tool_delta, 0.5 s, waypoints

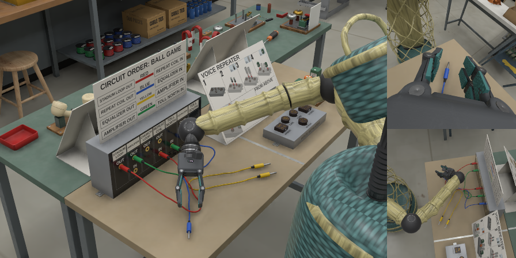R -15 1034 1179, -2 57 -82, -100 -1 2, 50. Camera 1139, 0 55 84, 100 0 0

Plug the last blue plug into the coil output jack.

R483500515500499500500
